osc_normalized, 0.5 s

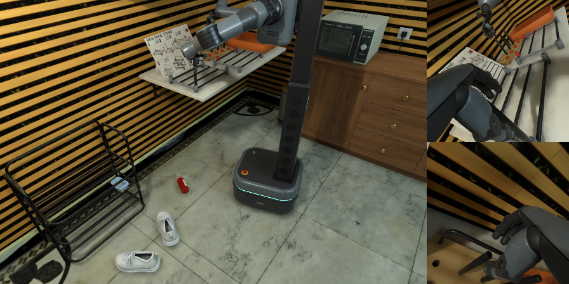R 649 -545 1005, 6 -4 -100, 83 -56 7, 40, tips 17 19 123, 26 75 124, 6 75 124, -15 75 121. L 498 72 970, 10 -29 -95, -33 89 -31, 59, tips 17 -9 124, 27 -85 125, 6 -85 125, -16 -85 121. Base. Camera -220 1557 1642, 31 -74 -60, -93 -37 -2

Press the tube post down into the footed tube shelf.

[0.000, 0.000, 0.000, 0.000, 0.000, 0.000, 0.17, 0.000, 0.000, 0.000, 0.000, 0.000, 0.000, 0.000, 0.000, 0.000, 0.000, 0.000, 0.000, 0.005, -0.003, -0.257, 0.000, 0.000, 0.000, -0.25, 0.000, 0.000, 0.000, 0.000, 0.000, 0.000, 0.000, 0.000, 0.000, 0.000, 0.000, 0.000, 0.000, 0.000, 0.000]
